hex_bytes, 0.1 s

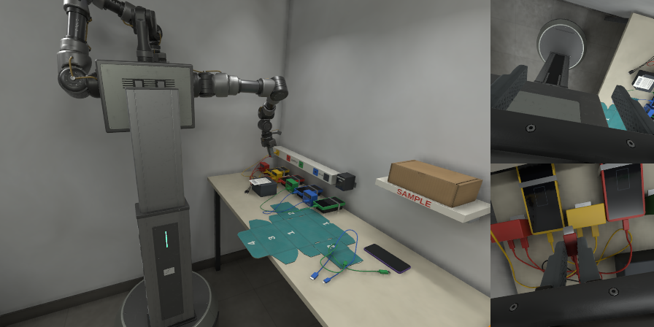R 185 471 1574, 27 95 14, 45 0 -89, 15. L -453 13 1335, 0 100 0, 91 0 42, 110. Base. Camera 653, 1 32 95, 100 -3 0

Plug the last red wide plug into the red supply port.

8C18108687F67FC824FFF800800800800800800000800800800
